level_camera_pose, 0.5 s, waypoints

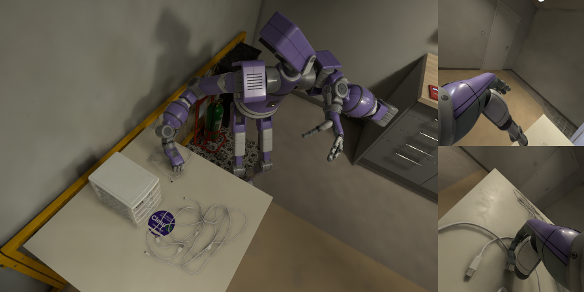R -83 1234 731, -8 98 -17, 67 -7 -74, 0, tips 17 38 107, 19 51 108, 6 43 69, -10 41 61. L 442 732 565, -64 57 -51, -62 1 79, 96, tips 15 12 123, 21 -106 124, 4 -106 125, -13 -107 122. Camera 1231, 9 80 59, 99 -12 0
R479808433492598483567493426000t500500500i500500500m500500500r500500500 L611683391436557449438501579096t500500500i500500500m500500500r500500500

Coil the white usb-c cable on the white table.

R478802437491598484563493422000t501504498i501496498r500501500
